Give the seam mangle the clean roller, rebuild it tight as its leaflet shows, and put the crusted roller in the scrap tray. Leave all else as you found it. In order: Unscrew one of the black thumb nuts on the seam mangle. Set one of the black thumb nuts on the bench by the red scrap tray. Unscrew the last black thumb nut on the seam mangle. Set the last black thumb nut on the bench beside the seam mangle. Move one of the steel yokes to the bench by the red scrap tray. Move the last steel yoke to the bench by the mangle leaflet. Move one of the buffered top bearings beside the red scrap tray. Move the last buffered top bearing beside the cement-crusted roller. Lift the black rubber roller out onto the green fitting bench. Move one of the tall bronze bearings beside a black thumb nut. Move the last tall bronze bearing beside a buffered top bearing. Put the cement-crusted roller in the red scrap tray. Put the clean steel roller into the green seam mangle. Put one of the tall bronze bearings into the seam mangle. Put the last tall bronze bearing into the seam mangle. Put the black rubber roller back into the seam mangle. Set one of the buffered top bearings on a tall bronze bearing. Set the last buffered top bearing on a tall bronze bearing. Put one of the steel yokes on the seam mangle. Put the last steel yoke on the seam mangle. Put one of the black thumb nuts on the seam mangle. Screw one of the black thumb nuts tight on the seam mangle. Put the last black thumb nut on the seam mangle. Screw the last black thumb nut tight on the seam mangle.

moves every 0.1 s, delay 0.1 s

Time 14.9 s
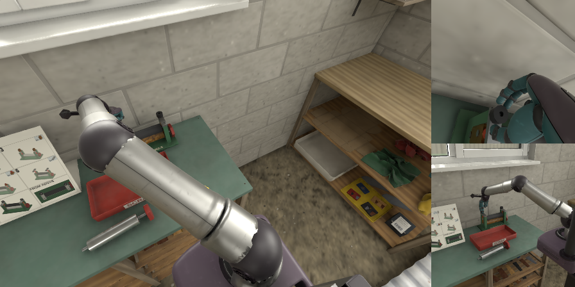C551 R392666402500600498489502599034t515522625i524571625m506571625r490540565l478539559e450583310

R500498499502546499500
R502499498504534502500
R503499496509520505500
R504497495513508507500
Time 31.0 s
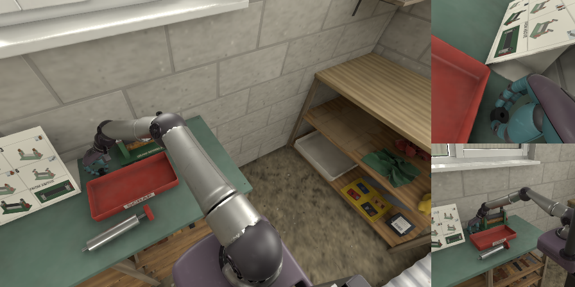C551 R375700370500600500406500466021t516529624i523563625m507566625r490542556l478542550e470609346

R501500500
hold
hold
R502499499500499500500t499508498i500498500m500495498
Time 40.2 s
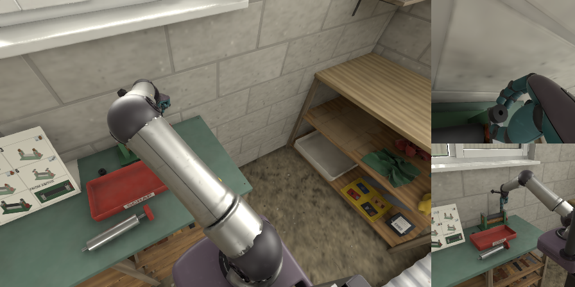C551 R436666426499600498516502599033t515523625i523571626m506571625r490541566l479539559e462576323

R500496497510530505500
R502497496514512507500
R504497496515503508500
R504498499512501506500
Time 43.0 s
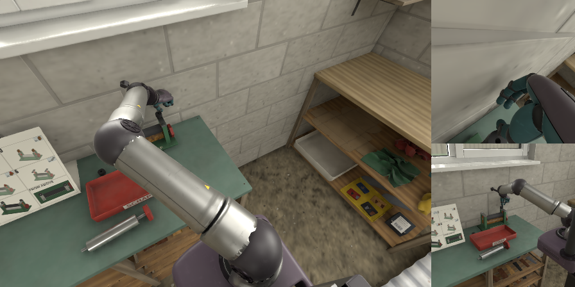C551 R437665434490598518550489586021t511535621i523571626m506571625r490541566l479539559e451589318

R501501474t505486503
R517501480t500483503
R527501489t496485502
R529500503t493491501
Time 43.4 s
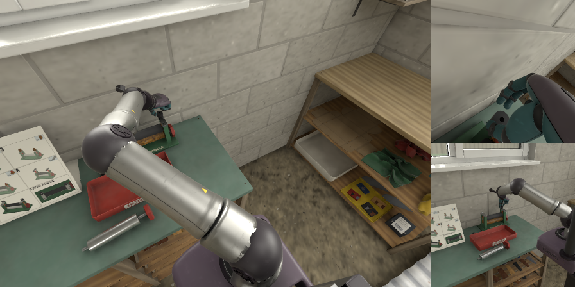C551 R437665427490598519550489586034t523522624i523571626m506571625r490541566l479539559e450586312

R525500514t492498500
R512499521t492504500
R499499523t495510500
R485500517t500513500
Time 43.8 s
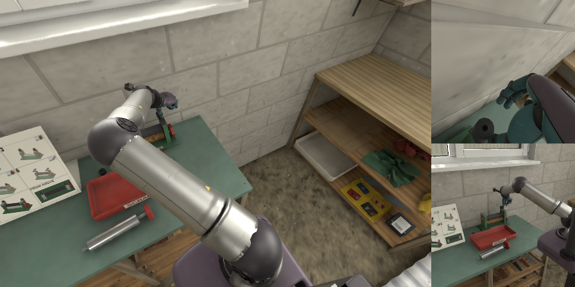C551 R443665432490598518550489586046t510510625i523571626m506571625r490541566l479539559e452584315

R475500508t506513500
R473499496t510510500
R475499485t514503500
R487500477t512494501
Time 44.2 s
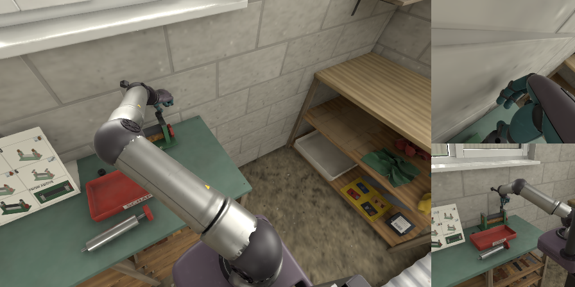C551 R437665434490598518550489586022t510534622i523571626m506571625r490541566l479539559e451588318

R501501474t507488502
R517501480500500500500t500485503
R527501490t496485503
R529500503t492490502
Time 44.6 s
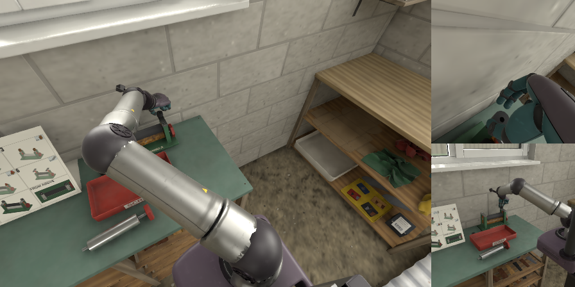C551 R437665427490598519550489586033t524523624i523571626m506571625r490541566l479539559e450586312

R525500514t491497500
R513500521t491504499
R499500523t494511499
R485500517t500514499
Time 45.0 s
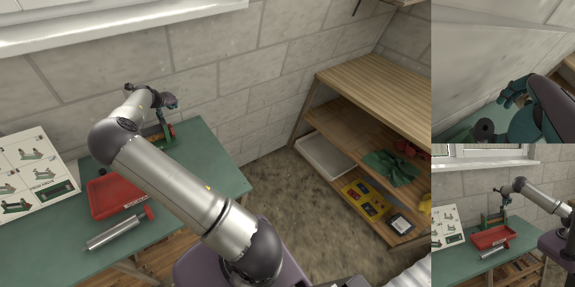C551 R443665432490598518550489586046t510510624i523571626m506571625r490541566l479539559e452584315

R475499509t505514500
R473499496t510510500
R475499485t513503501
R488501477t511494502
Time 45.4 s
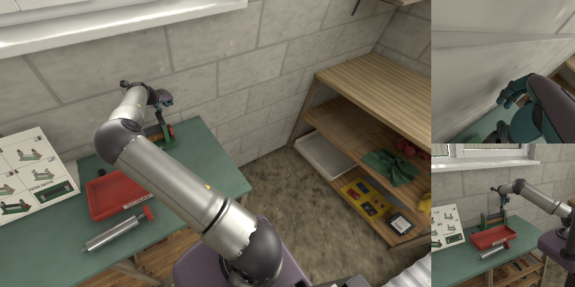C551 R437664434490598518549489586022t511534622i523571626m506571625r490541566l479539559e452588318

R502501474t506488503
R517501480t501486503
R527501489t496486503
R529500503t493491501
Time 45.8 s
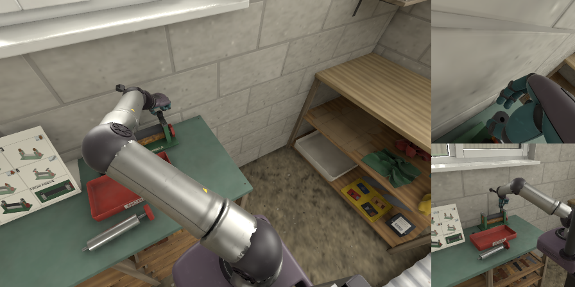C551 R437664427490598519550489586033t524523625i523571626m506571625r490541566l479539559e450585312

R525500514t492498500
R511499521t494503499
R498499523t498507499
R483499516t502507499
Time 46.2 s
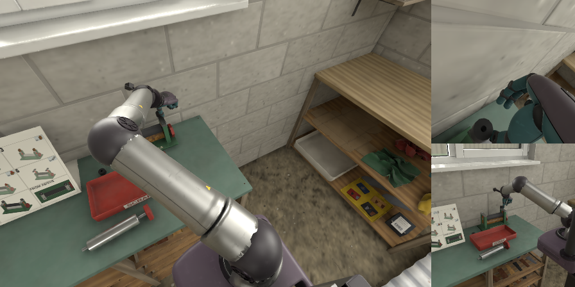C551 R443664432490598518550489586039t511517625i523571626m506571625r490541566l479539559e452584315

R475499507t505505500
R473499494t507502501
R477500484t507495502
R490501477t504491502
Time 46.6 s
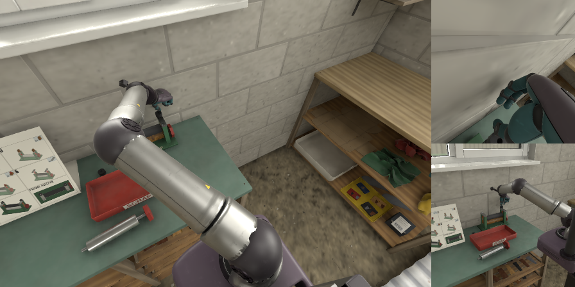C551 R436664434490598519549489586024t516532623i523571626m506571625r490541566l479539559e452588318

R505501475t499489502
R518500482t498493501
R527499492t497496500
R526499504
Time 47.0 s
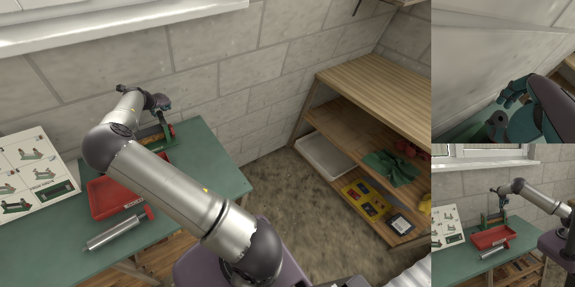C551 R438664427490598519550489586038t518518625i523571626m506571625r490541566l479539559e450585312

R523500514t497503499
R514500515t499505499
Rt501506500
Rt502505500
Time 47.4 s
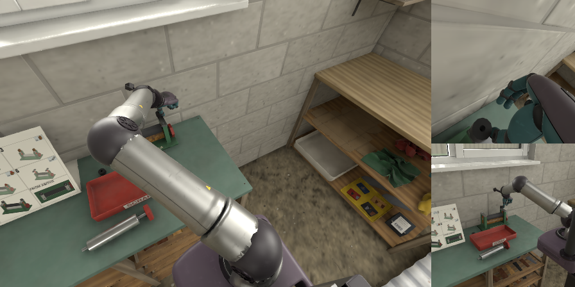C551 R444665431490598518550489586036t513520624i523571626m506571625r490541566l479539559e452583315

hold
hold
hold
Rt500499500
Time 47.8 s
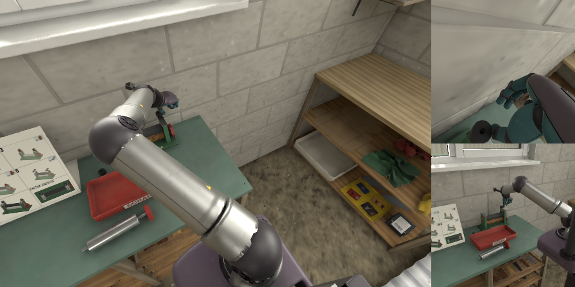C551 R444664431490598518550489586032t515524624i523571626m506571625r490541566l479539559e453583316

R501499501
R496499507
R489499512
R481499511
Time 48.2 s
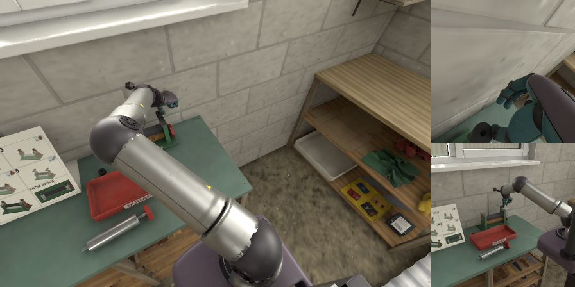C551 R444664433490598518550489586032t514524624i523571626m506571625r490541566l479539559e453584316

R474500504t503498500
R474500492
R479501482t504491502
R493501476t500488502
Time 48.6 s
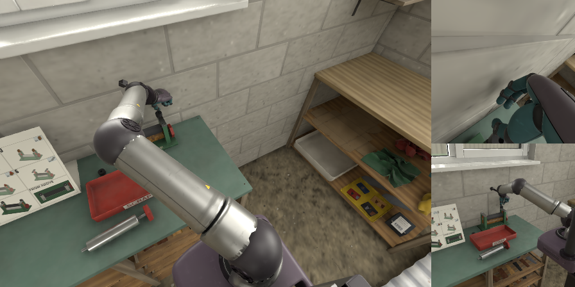C551 R436664434490598518550489586025t518531623i523571626m506571625r490541566l479539559e452588318

R506501476499500499500t497489502
R509499483495500497500
R505499491490500495500t498499500
R499499496486500493500t499503499
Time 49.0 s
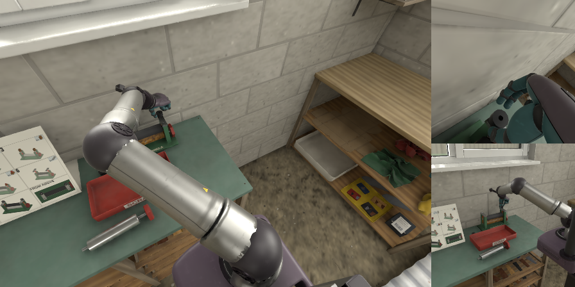C551 R437664427492598516549490586038t516518625i523571626m506571625r490541566l479539559e450585313

R497499498485500492500t499504499
R498499499489500494500
Rt500502500
hold
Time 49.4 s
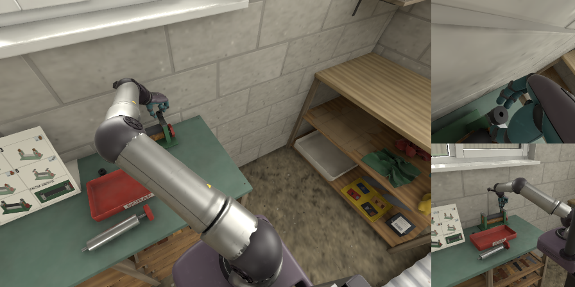C551 R436665426500600501549499587034t515522624i523571626m506571625r490541566l479539559e453587319

hold
hold
R502499498505500503500
R503498497510500506500
R503497496514500508500
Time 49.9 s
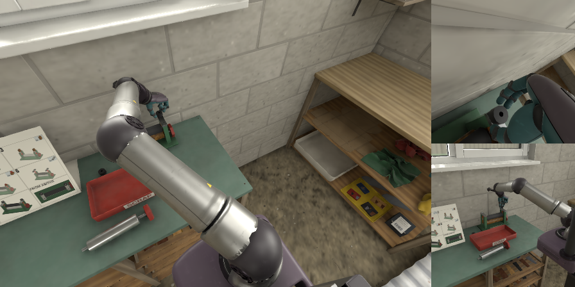C551 R436665426500600501549499587033t515523624i523571626m506571625r490541566l479539559e453587319

R504497497515500508500
R505499500511500506500
R507501504
R515501505
